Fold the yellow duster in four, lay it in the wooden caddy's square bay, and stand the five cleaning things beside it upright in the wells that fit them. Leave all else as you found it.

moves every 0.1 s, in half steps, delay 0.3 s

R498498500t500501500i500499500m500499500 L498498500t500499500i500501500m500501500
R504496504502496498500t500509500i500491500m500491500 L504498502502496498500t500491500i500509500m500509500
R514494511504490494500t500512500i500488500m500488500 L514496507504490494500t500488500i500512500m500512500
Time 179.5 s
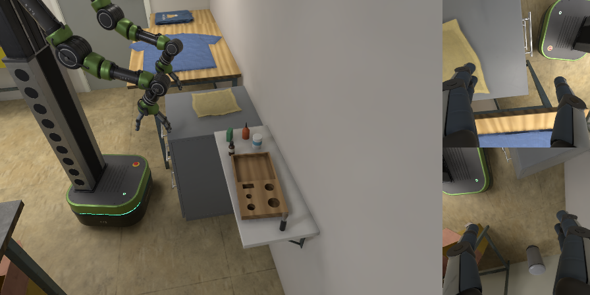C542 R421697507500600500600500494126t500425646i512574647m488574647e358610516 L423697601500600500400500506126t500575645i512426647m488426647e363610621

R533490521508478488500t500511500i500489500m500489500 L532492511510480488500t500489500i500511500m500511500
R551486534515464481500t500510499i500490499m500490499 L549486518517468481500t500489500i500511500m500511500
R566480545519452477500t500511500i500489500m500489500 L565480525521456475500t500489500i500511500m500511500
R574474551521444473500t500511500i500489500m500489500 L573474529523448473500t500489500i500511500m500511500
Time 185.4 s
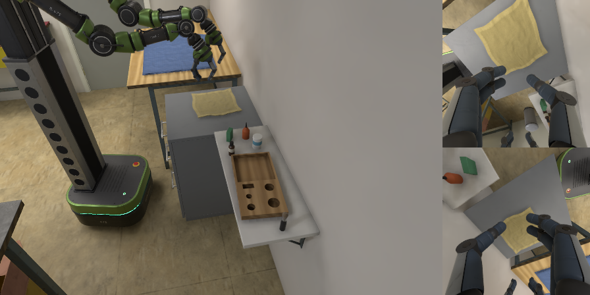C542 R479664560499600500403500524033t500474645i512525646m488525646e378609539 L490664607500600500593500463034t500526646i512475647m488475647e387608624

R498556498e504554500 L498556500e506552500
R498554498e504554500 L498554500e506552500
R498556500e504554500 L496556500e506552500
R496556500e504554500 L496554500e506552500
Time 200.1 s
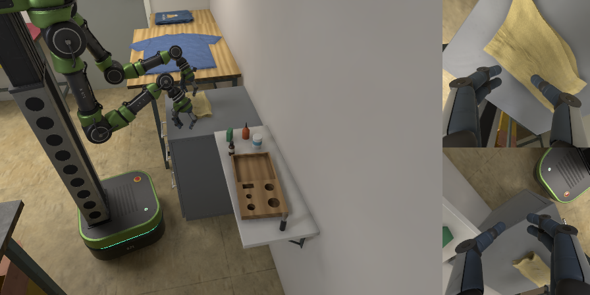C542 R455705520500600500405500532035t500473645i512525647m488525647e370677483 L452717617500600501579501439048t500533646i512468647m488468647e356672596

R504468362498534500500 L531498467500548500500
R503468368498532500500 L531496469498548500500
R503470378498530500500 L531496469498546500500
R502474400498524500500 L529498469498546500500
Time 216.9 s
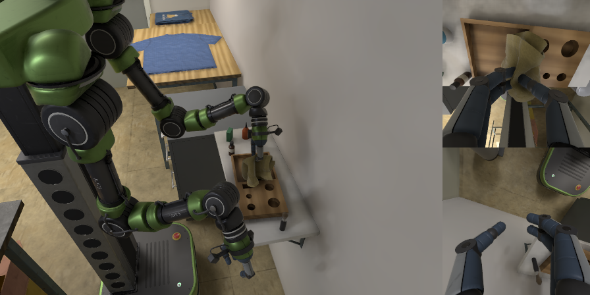C542 R510695345500600500442500582035t500473645i512525647m488525647e424677375 L534692452500600500509500400001t500512643i512494645m488494645e452667479

L492562556
L492564554
L494564552
L494556546
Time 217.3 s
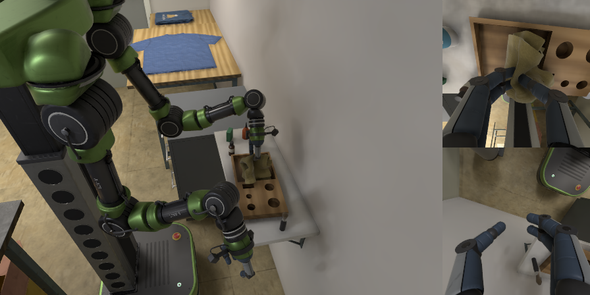C542 R510695345500600500442500582035t500473645i512525647m488525647e424677375 L533701462500600500509500400001t500512643i512494645m488494645e448669482

L495544536
L497528522
hold
hold
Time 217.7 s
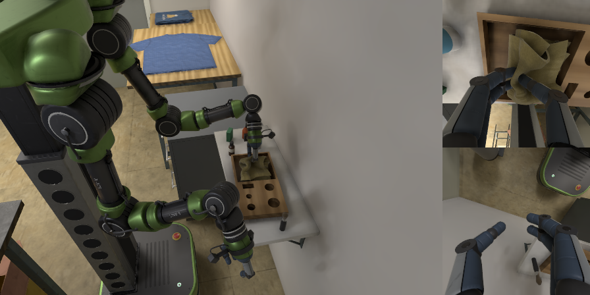C542 R510695345500600500442500582035t500473645i512525647m488525647e424677375 L532712471500600500509500400001t500512643i512494645m488494645e445670484

L498500502
hold
hold
L498496510t500478488
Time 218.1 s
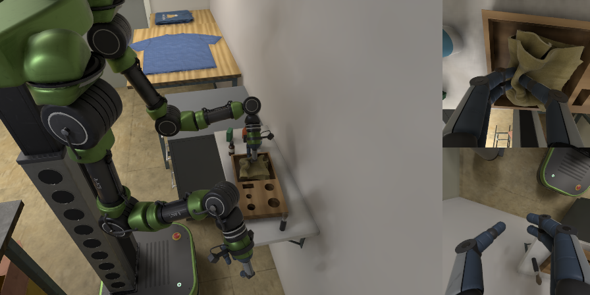C542 R510695345500600500442500582035t500473645i512525647m488525647e424677375 L532715473500600500509500400001t500512643i512494645m488494645e445671485

L497492518t500487493i500509495m500509495
L495488528t500505500i500491500m500491500
L495484530t500518502i500478501m500478501
L495470528t500520502i500476501m500477501
L491456516t500517502m500482501
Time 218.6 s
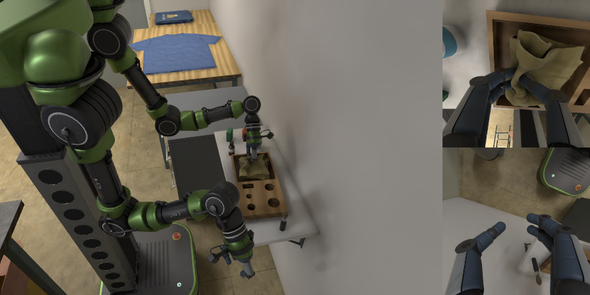C542 R510695345500600500442500582035t500473645i512525647m488525647e424677375 L532715474500600500509500400001t500512643i512493645m488494645e445671485

L479456483t500507500i500493500m500492500
L462468448t500501500m500498500
L447486420
L444502412
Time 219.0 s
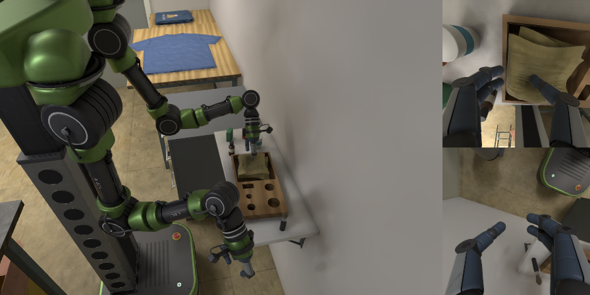C542 R510695345500600500442500582035t500473645i512525647m488525647e424677375 L531710479500600500509500400044t500532645i512470646m488470646e445671487

L455528428
L470552455
L485558479
L494550494
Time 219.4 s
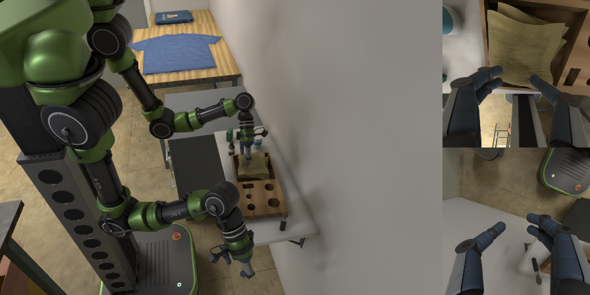C542 R510695345500600500442500582035t500473645i512525647m488525647e424677375 L523708467500600500509500400044t500531645i512470646m488470646e439673484

L496532498
hold
hold
L498504500m500501500
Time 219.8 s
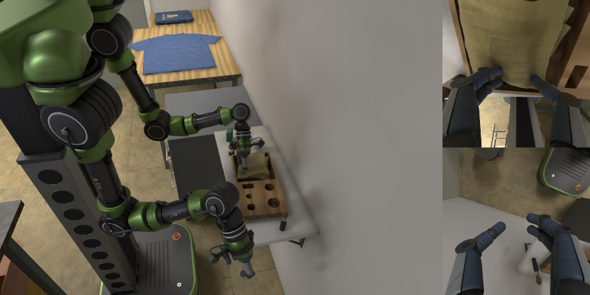C542 R510695345500600500442500582035t500473645i512525647m488525647e424677375 L521716463500600500509500400044t500531645i512470646m488470646e434674482

Li500501501
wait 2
L498490502t500496500i500503500m500504500
L496472504t500485496i500512497m500512497
L491448518498494500500t500474491i500520495m500520495
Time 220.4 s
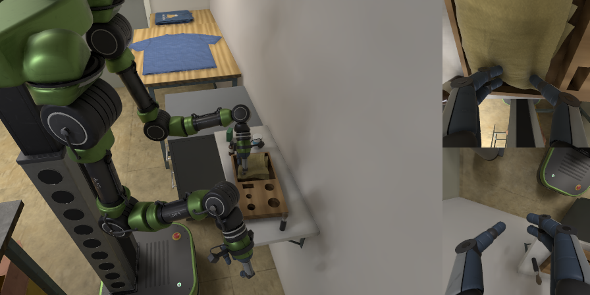C542 R510695345500600500442500582035t500473645i512525647m488525647e424677375 L521717463500600501509501400044t500531645i512470646m488469646e434674482

L487428535498488500500t500474490i500521494m500521494
L475426561498470500500t500487496i500512497m500512497
L467438583500456500500t500518507i500488504m500488504
L460454598500444500500t500524509i500483505m500483505
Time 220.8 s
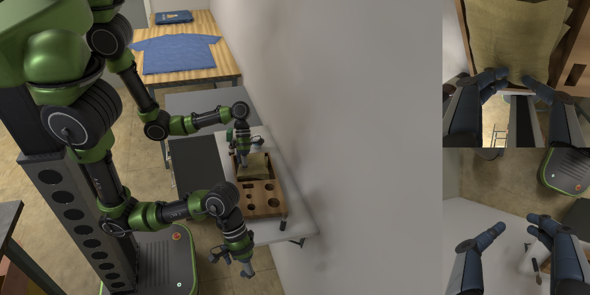C542 R510695345500600500442500582035t500473645i512525647m488525647e424677375 L520712464500600500510500401012t500513640i512483643m488483643e434674482

L458468602500440500500m500485504
L469480577500456500500
L482490543500474500500
hold
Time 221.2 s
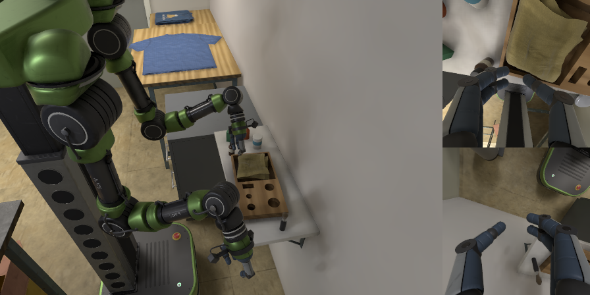C542 R510695345500600500442500582035t500473645i512525647m488525647e424677375 L516703477500600500533499406028t500523645i512478646m488478646e430675485

hold
L498498500
hold
hold
